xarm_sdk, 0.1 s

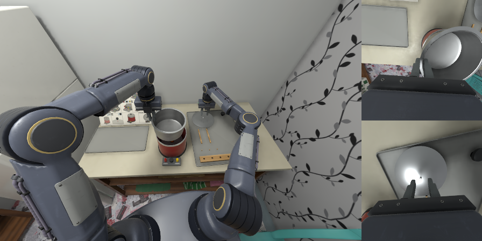R 636 -355 872, 0 0 -100, -25 -97 0, 32. L 491 13 1065, 0 1 -100, -23 -97 -1, 9. Base. Head -14 47. Camera 51 -22 1504, 66 -17 -74, -25 -97 0
right.set_servo_cartesian([636.3, -354.9, 871.7, -179.9, -0.1, -14.7])
right.set_gripper_position(247)
left.set_servo_cartesian([491.1, 13.3, 1065.0, -179.6, 0.3, -13.5])
left.set_gripper_position(70)
base.move(0.0, 0.0, 0.0)
head.move(-14.4, 47.3)

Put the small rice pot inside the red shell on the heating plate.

right.set_servo_cartesian([636.3, -354.5, 871.9, -180.0, -0.1, -14.7])
left.set_servo_cartesian([488.9, 7.0, 1053.3, -180.0, 0.3, -13.7])
left.set_gripper_position(2)
base.move(0.0, 0.1, 0.0)
